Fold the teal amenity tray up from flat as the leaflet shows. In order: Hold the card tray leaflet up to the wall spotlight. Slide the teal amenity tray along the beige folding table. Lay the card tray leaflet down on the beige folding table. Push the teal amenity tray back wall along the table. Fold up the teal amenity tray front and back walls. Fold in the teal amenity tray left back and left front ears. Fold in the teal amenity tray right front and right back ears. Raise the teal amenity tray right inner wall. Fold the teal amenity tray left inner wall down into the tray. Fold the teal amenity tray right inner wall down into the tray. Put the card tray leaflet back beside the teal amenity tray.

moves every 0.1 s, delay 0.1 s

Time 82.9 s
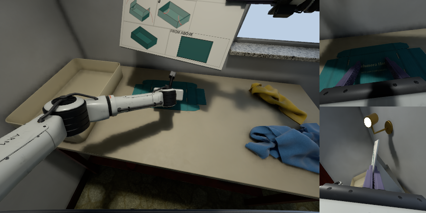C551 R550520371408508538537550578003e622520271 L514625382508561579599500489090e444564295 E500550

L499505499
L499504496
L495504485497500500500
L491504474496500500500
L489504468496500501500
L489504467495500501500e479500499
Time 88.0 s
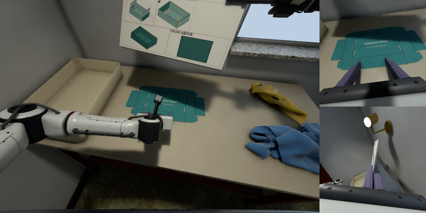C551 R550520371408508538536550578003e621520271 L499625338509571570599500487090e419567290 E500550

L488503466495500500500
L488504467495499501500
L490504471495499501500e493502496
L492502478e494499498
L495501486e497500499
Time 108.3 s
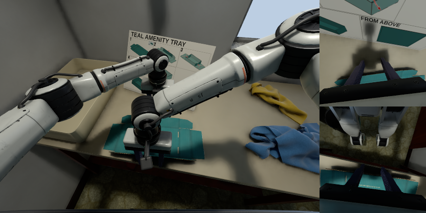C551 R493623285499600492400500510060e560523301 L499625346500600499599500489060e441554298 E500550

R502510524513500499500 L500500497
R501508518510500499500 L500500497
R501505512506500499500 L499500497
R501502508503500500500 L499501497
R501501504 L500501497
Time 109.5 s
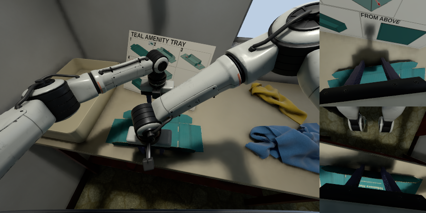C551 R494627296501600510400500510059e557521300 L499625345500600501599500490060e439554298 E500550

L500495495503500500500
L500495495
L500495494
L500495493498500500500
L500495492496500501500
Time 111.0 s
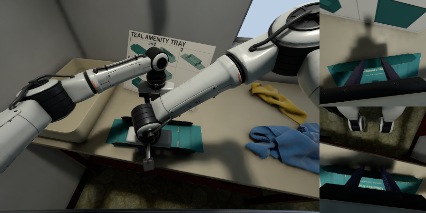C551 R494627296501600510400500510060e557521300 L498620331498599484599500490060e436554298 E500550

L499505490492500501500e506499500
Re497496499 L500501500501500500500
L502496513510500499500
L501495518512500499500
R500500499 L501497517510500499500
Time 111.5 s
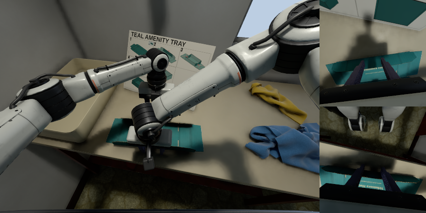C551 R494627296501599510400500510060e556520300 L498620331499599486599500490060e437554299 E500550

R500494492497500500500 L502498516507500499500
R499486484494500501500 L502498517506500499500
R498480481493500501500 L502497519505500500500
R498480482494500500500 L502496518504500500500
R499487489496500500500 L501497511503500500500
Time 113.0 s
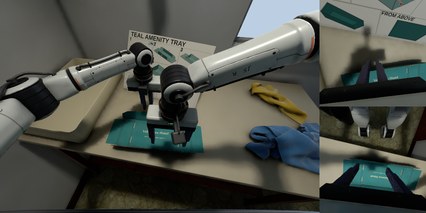C551 R510609299499600500400499510100e578512296 L486619345502600499599498490020e427553298 E500550

R531515526 L477501501500500499500e480498496
R526523523 L477502501
R520530519500501500500e509514500 L477502501500500499500
R512532512 L478503501
R506529506 L478502500
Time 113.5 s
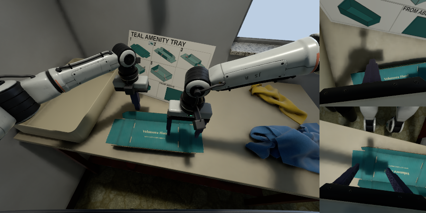C551 R524618310499600499401499510100e590518294 L475620345504600500599496490000e416553295 E500550

R502523502 L478502499500500499500
R500516501 L479502499
R500508500 L487502499
L496502500499500500500
R500507500500500500500 L500501501
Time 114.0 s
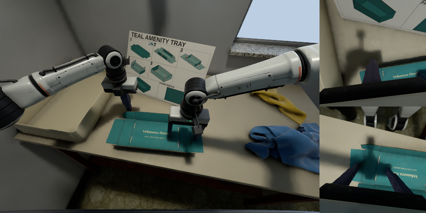C551 R525628312500600500401500511100e589524296 L464621345505600500599495490000e408554292 E500550

hold
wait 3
L500501502
hold
hold
hold
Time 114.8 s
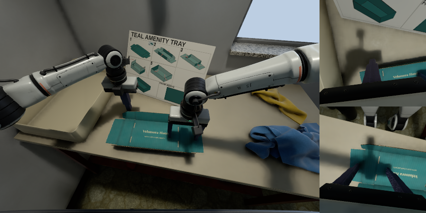C551 R525628312500600500401500511100e589523296 L464621345505600499599495490000e409553292 E500550

L498501486500500498500
L497501472500500496500
L497501469499500494500
L500501471498500493500
L505501473498500492500e479503484
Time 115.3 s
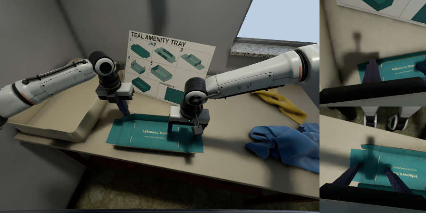C551 R525628312500600500401500511100e589523296 L463621335512599499599488490000e400555287 E500550

L510500476498500490500e482503485
L515500482498500488500e487506487
L519501488498500488500
L521501496498500489500
L520500502499500491500
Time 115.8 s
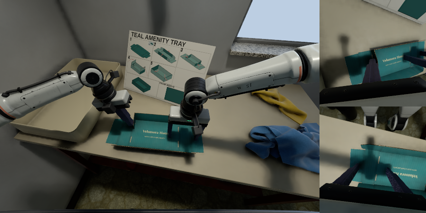C551 R525627312500600500401500511100e589523296 L470621324529596497595471490000e392558279 E500550

L516501507499501494500
L510500508
L498498497500500503500
L485494483501499509500
L478486471501500512500
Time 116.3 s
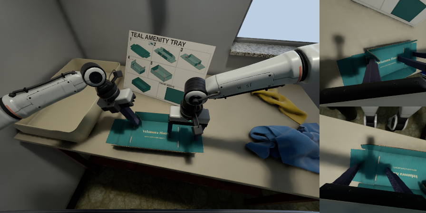C551 R525627312500600500401500511100e589523296 L475620324534594496593466490000e394560280 E500550

L477480465501500513500
L477484459501500513500
L477492453500500512500
L479501453500500511500e487493489
L483509457500500509500e492497491
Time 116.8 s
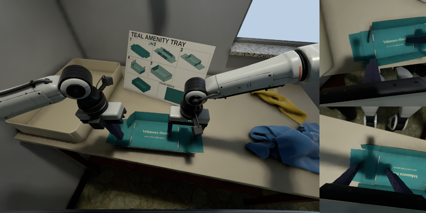C551 R525627312500600500401500511100e589523296 L464613305514599499598486490000e386554275 E500550

L490517473500500506500
L496522492499501502500
L500516513498501498500
L502507526499500496500
L505502530499500495500
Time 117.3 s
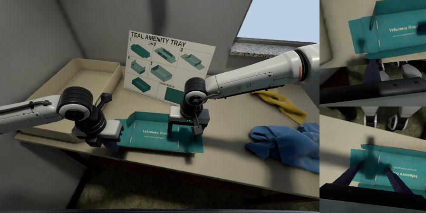C551 R525628312500600500401500511100e589523296 L459621296507600499599493489000e383555271 E500550

L507501529499500493500
L510501527499500491500
L514500523500500490500
L519500516500499489500
L521500510499499488500
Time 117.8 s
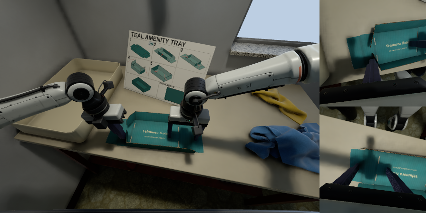C551 R525628312500600500401500511100e589523296 L465621310523597497597477490000e385557273 E500550

L521501502499500489500
L520501495499500491500
L515500491500500494500
L509500490500500496500
L504501493
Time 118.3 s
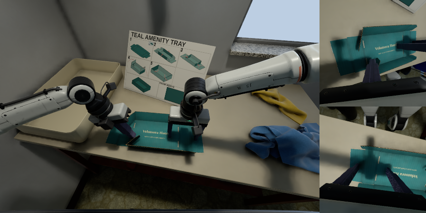C551 R525628312500600500401500511100e589523296 L474621308538592496592462491000e385560271 E500550

hold
hold
hold
L493499513500500507500
L486497524501500514500e516490523
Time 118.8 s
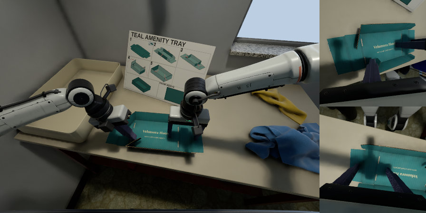C551 R525628312500600500401500511100e589523296 L475621307538593496592462491000e385560271 E500550

L483499525502500517500e519488525
R500505500 L482502520502500518540
R500493498 L488505513502500518540
R500478496500500501481 L495508506502500517540
R500467492 L498508502501500511540
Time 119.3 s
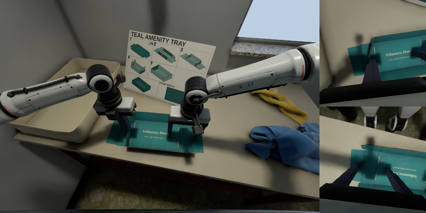C551 R525626311500600500401500511100e589523295 L467621317510600499599490490000e395556282 E500550

R500466486500500501460 L499507500501500504540
R501470480500500501460 L499508500500500501540
R501475475500500501460e508483491 L500509500500500500540
R502482471499499501460e506486492 L501511500500500500533
R502489468499499501460e506491493 L500512500
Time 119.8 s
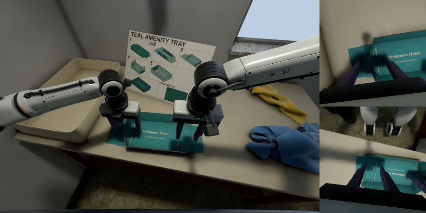C551 R526609301498600501401497510043e595513290 L466626318500600500599500490096e399557285 E500550

R502499467500500501467e506496495 L500508500
R502508469500500501500e503501499 L500507500
R503520475499500501500e501509503
R503528483499500501500e500515505
R503529493e498517506
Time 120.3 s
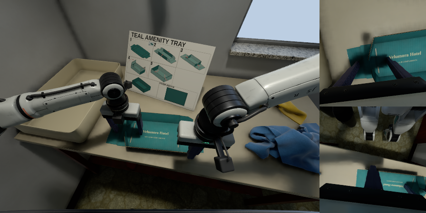C551 R527613285496600501401496510000e598512289 L467628318500600500599500490099e399558285 E500550

R502524500e500515505
R501514502500500501500e500508502
hold
hold
hold
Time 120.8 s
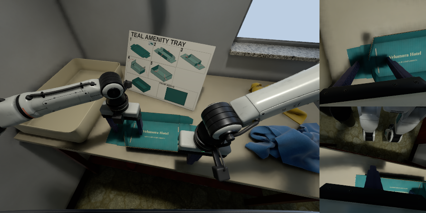C551 R528621285494600501401494510000e597518291 L467628318500600500599500490099e399558285 E500550

R500501501
hold
R501500508500500501500
R503500521500500503500
R503500530500500504500
R502501531500500506500
R497501529501500508500
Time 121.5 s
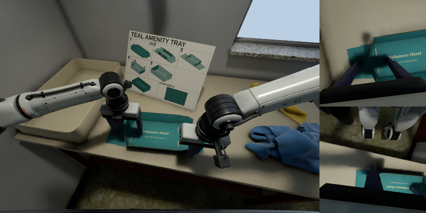C551 R529621292491600501401491510000e601518289 L467628318500600500599500490100e399558285 E500550

R492501527501500510500
R487500523502500511500
R483500517502501511500
R480500510501500511500
R479500503501500510500e501507500
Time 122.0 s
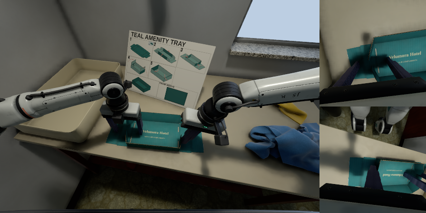C551 R525621304475597502404475510000e607524286 L467628318500600500599500490100e399558285 E500550

R482500496501500508500e501503500
R486500491501500505500
R496499498500500500500
R509498512499500494500
R519491526499500489500
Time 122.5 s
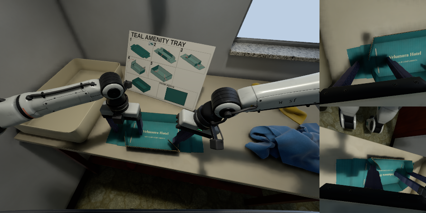C551 R516621304463593504408462509000e607526286 L467628318500600500599500490100e399558285 E500550

R523482534499500487500
R523480540498500487500
R522486545498500488500
R521497548499500489500
R518506548499500490500e473503515
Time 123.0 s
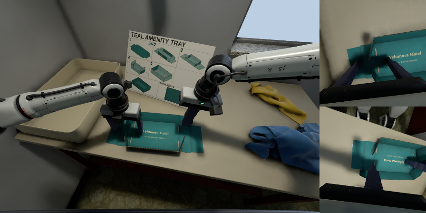C551 R526614320482598501402481510000e600520290 L467628318500600500599500490100e399558285 E500550

R513514537500500492500
R507521518
R502520498501500500500
R499512481501500503500
R497504472501500504500
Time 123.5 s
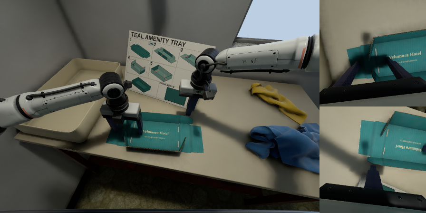C551 R533620336494600500401494510000e592523294 L467628318500600500599500490100e399558285 E500550

R495502471501500506500
R491502474500500508500
R488501476500500510500
R483500481501500511500e515503491
R480500488501500511500e510504494
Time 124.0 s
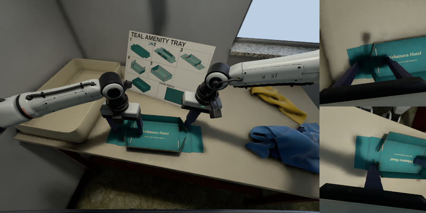C551 R529621322481598502402481509000e603524289 L467628318500600500599500490100e399558285 E500550

R478500496500500511500e506508497
R479501503500500510500e502511500
R483501509500500508500e500508501
R488501512500500505500e498505502
R493500510500500503500e498506502
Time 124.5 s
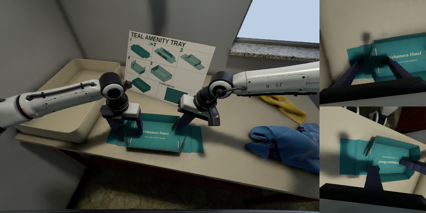C551 R519621320463593503408463509000e605528288 L467628318500600500599500490100e399558285 E500550

Re499503501
hold
hold
hold
hold
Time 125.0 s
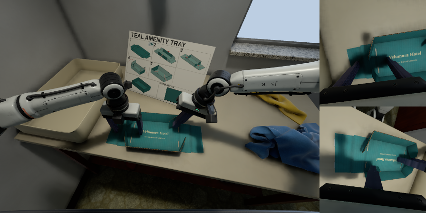C551 R517621323461592503409461509000e604529288 L467628318500600500599500490100e399558285 E500550

hold
R501502501
hold
hold
hold
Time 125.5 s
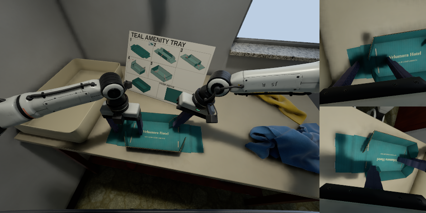C551 R517622323461592504409461509000e604529288 L467628318500600500599500490100e399558285 E500550

R506499489499500493500
R512497478499500486500
R516498477499500483500
R519502481498500483540
R519502488498500485540
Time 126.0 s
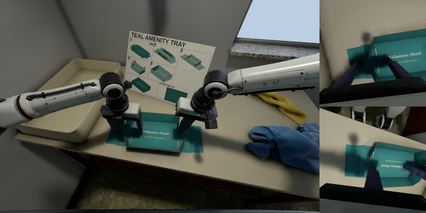C551 R523621314480598503403479510000e601523290 L467628318500600500599500490100e399558285 E500550

R517501494498500489540
R514503498498500492540
R511506500499500494540
R508507500500500496540
R506507500500500498540e497499501
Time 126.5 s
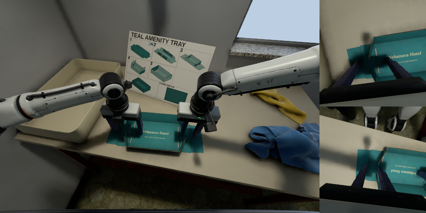C551 R531623312497600500401497510050e596520292 L467628318500600500599500490100e399558285 E500550

R503507500500500500540
R501507501500500500540
R499509500499500500530
R498509501
R499507501
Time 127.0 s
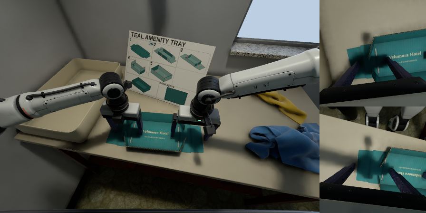C551 R532627311498600500401498511128e595521292 L467628318500600500599500490100e399558285 E500550

R499505501
R497503501
R495503501
hold
hold
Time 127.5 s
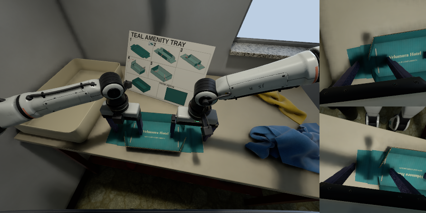C551 R531628312499600500401499511128e594522294 L467628318500600500599500490100e399558285 E500550

hold
R497500501
R497498501
R499496500
R500495500
R502498501
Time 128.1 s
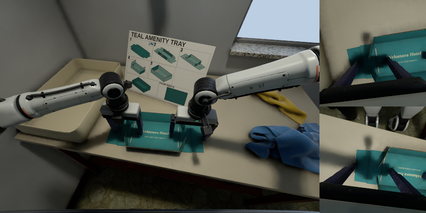C551 R530627311498600500401498510128e594521293 L467628318500600500599500490100e399558285 E500550

R505502500
R504505500
R501507500
R497506501
R495503501
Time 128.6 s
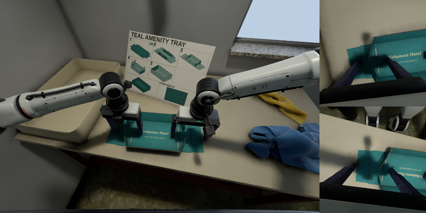C551 R532628311497600500401497510128e595522293 L467628318500600500599500490100e399558285 E500550

R495501501
R496499501
R497494501500500503500
R499489501501500504500
R498485501501500505500
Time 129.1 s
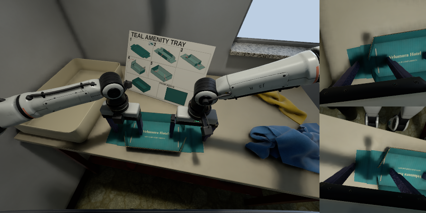C551 R530627311497600500401497510128e595522293 L467628318500600500599500490100e399558285 E500550

R497482501500499506500
R495481502500500506500
R493481502501500505500e508490493
R491480502501500505500
R490480502500500505500
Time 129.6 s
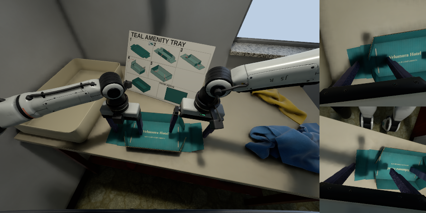C551 R528617312487599501401487510128e601518289 L467628318500600500599500490100e399558285 E500550

R488481502500500505500
R486482502500500505500
R483483502500500505500
R481485503501500506500
R479489503501500507500
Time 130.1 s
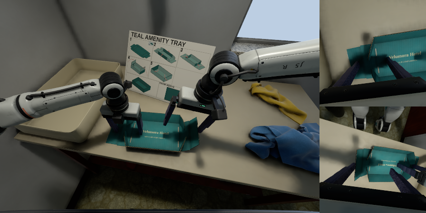C551 R521606312478597502403478510128e603515287 L467628318500600500599500490100e399558285 E500550

R478494503500500508476
R482502503500500508500
R486508502501500509460
R490513501501500508460e505510499
R492514501501500506473
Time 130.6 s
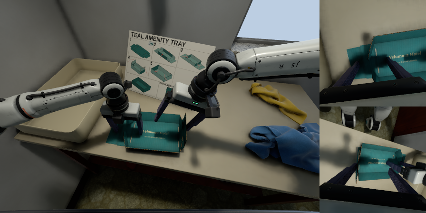C551 R511604314464593503407464510107e603518288 L467628318500600500599500490100e399558285 E500550

R495509501
hold
hold
R513497499499500494500
R526492498498500488500
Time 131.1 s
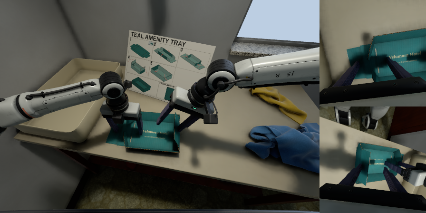C551 R509607314459591504409459509080e603520288 L467627318500600500599500490100e399558285 E500550

R530490498498500485500
R528491498498501484500
R518492499497507489500
R508494501497514496511
R503496501497516499500
